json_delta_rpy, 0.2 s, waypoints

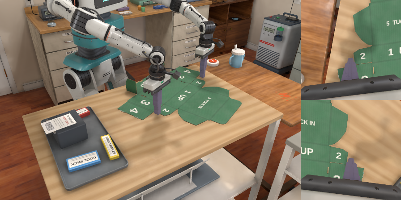R 586 -211 27, 0 0 -100, 0 -100 0, 0. L 584 210 25, 0 0 -100, 1 -100 0, 0. Base. Camera 1142 -991 695, -51 67 -54, 80 60 -1

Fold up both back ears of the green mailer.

{"right": {"position": {"x": 1.1, "y": 8.3, "z": -13.3}, "rotation": {"roll": -0.1, "pitch": -0.4, "yaw": -0.4}}, "left": {"position": {"x": 0.8, "y": -7.4, "z": -13.4}, "rotation": {"roll": 0.0, "pitch": -0.1, "yaw": 0.0}}}
